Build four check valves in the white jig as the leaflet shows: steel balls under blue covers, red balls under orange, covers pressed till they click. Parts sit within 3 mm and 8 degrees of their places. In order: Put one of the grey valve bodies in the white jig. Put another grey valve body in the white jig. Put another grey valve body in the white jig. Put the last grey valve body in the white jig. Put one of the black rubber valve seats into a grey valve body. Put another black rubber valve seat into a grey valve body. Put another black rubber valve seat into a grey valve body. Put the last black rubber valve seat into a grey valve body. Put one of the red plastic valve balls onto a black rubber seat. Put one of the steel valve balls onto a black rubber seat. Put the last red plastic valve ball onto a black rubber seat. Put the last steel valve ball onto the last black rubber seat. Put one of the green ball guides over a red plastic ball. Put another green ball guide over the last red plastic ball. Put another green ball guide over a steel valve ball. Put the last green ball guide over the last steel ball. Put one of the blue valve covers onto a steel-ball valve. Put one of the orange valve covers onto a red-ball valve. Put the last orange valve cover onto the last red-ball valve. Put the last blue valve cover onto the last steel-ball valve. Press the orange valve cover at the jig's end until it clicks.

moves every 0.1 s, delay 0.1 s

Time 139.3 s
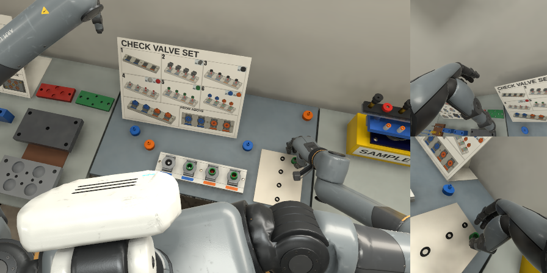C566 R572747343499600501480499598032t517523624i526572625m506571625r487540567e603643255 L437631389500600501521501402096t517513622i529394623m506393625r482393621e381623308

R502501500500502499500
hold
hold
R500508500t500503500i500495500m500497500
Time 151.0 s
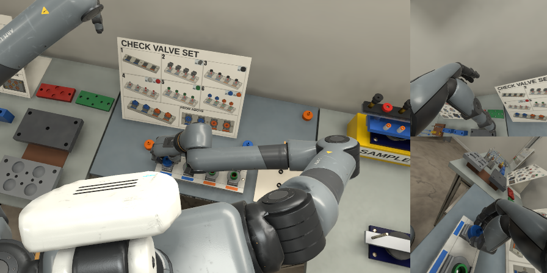C566 R465745340499600501402498520025t517525623i525567624m506567624r486542557e573673314 L437631388500600501521501402096t517513622i529394623m506393625r482393621e381623308

R502517499
R502516500t503536485m500484493
R502514500
R503508500
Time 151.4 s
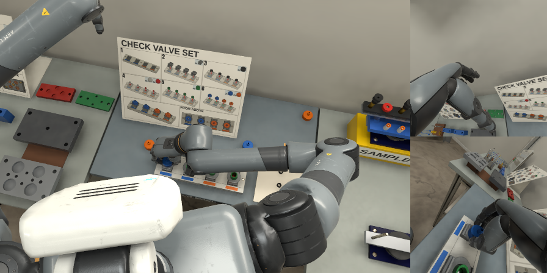C566 R464746339498600502402497520025t518523623i525566624m506565623r486542557e573673314 L437631388500600501520501402096t517513622i529394623m506393625r482393621e381623308

R503501500
R502497500
R502495500
R501495500
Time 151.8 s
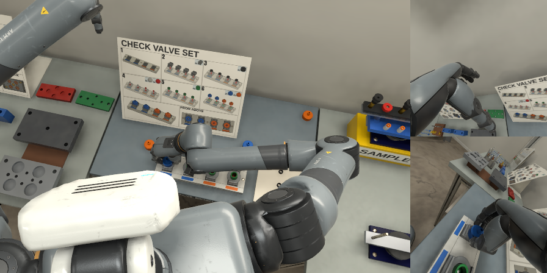C566 R465745340499600501402499520026t517524623i525566624m506566623r486542557e574673314 L436631389500600501521501402096t517513622i529394623m506393625r482393621e381623308

hold
hold
hold
R501503500t503528491i499486496m500487495
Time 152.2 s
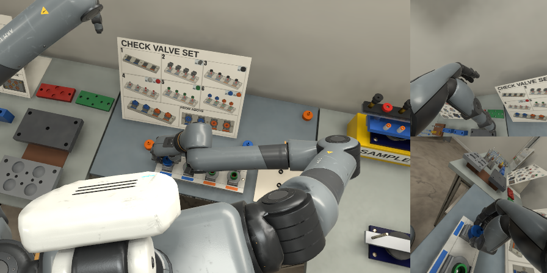C566 R465744339499600501402499520026t517524623i525566624m506566623r486542557e574672314 L437631388500600501521501402096t517513622i529394623m506393625r482393621e381623308

R501505500t501510498i500495499m500495499
R500504499t500499500i500501500m500501500
R500502499t500499500i500501500m500501500
Rt500499500i500502500m500502500
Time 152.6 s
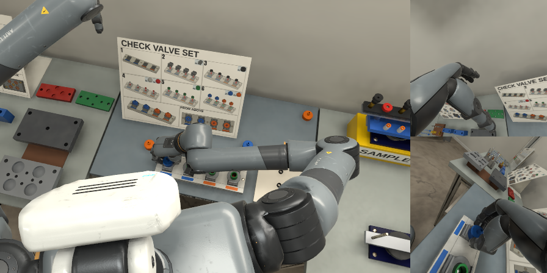C566 R465745339499600501402499520029t517522623i525568624m506567624r486542557e573673314 L437631389500600501521501402096t517513622i529394623m506393625r482393621e381623308

Rt500499500i500502500m500502500
R500499500t500495500i501506500m500506500r500499502
R500498500t500493500i501508500m500510500r500499505
R500494500t500495500m500508501r500498506
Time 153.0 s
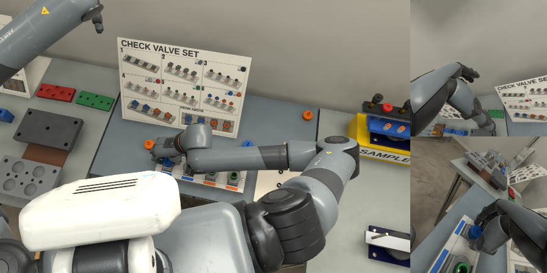C566 R465746339499600501402499520036t517519623i526572625m506572624r487542558e573673314 L437631389500600501521501402096t517513622i529394623m506393625r482393621e381623308

R500490500t500498500m500504501r500499506
R499483501r500499505
R496478504t500501500m500499500
R486481513r500500502
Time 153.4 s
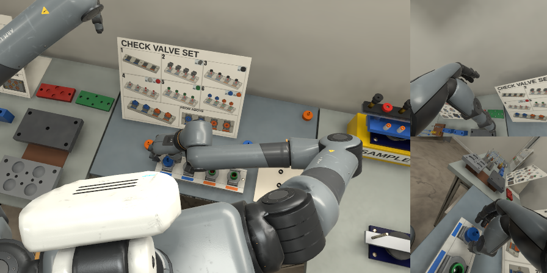C566 R465741340499600501402499520045t517515623i526577625m506578625r487540564e574671315 L437631389500600501521501402096t517513622i529394623m506393625r482393621e381623308

R477489523r500500501e479496521
R470496530e470499524
R468502532e466502521
R473512527e469505515
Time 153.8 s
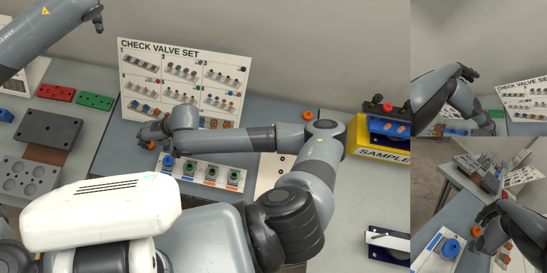C566 R454736350499600501402499520044t517516623i526577625m506577625r487540566e566669323 L437631389500600501521501402096t517513622i529394623m506393625r482393621e381623308

R481520520
R490521511
R497516504
R500510500
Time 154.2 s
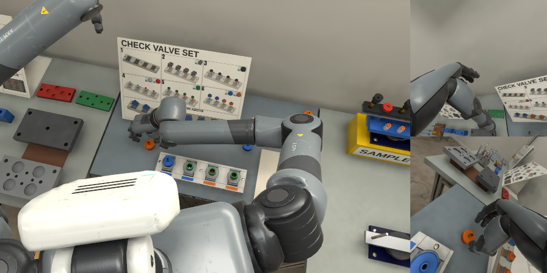C566 R447743357500600500402500520044t517516623i526577625m506577625r487540566e555672327 L437631389500600501521501402096t517513622i529394623m506393625r482393621e381623308

hold
hold
hold
R500515500t500505500i500495500m500495500
R500527499
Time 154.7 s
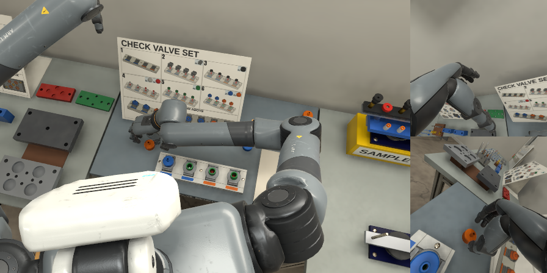C566 R447745358499600501402499520044t517516623i526577625m506577625r487540566e554673327 L437631389500600501521501402096t517513622i529394623m506393625r482393621e381623308

R500521499m500495500
Rt500504500i500495500m500495500
Rt500503500i500495500m500495500
Rt500504500m500495500
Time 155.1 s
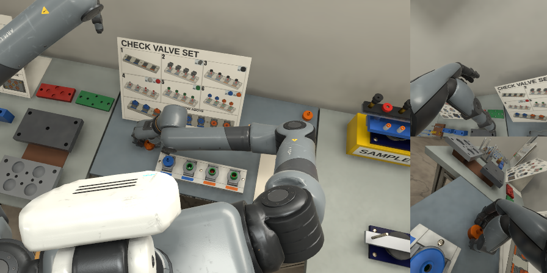C566 R447753357499600501402499520034t517521623i526572625m506571625r487540566e552676325 L437631389500600501521501402096t517513622i529394623m506393625r482393621e381623308

Rt500499500i500501500m500498500
Rt501514497i500494499m500494498r500500499
Rt502528491i499487496m500488495r500500497
Rt504538485i498481494m500483492
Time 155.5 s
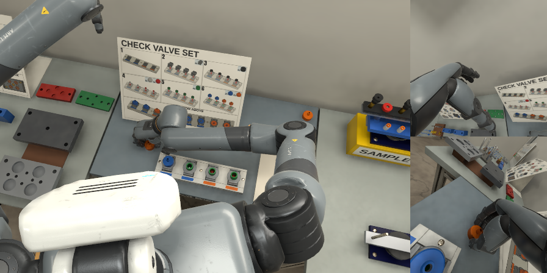C566 R447753357499600501402499520030t517522624i526569625m506568625r487540566e552676325 L437631389500600501521501402096t517513622i529394623m506393625r482393621e381623308

R500495500t504536486m500483492r500500497
R501488499t505536486i498481494m500481492r500500497
R503477498
R508468496t504533488i499483495m500482493r500500497
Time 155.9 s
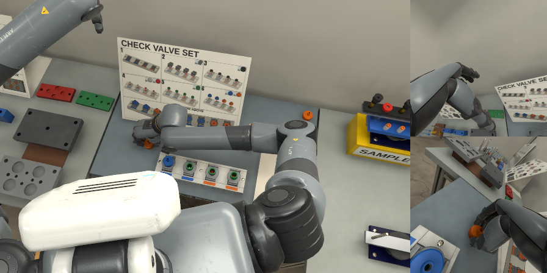C566 R447751357499600501402499520026t517525623i525568624m506568624r487540562e553675325 L437631389500600501521501402096t517513622i529394623m506393625r482393621e381623308

R521467490t503528491i499486496m500486495r500500497
R534472483t504532489i499485496m500484494
R543484478t505535486i499483494m500482492r500501498
R547496476t505537485i499482494m500481492r500501498
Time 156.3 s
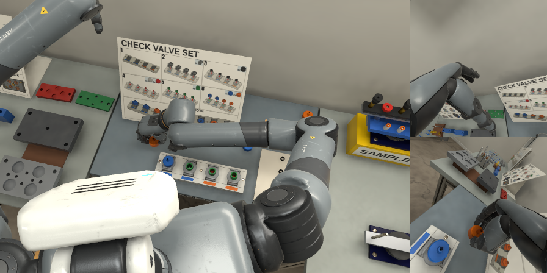C566 R455738353499600501402499520027t516524623i525567624m506568624r487540559e565669324 L436631389500600501521501402096t517513622i529394623m506393625r482393621e381623308

R548502476
R548503476r500501499
R547503476r500502499
R547503476
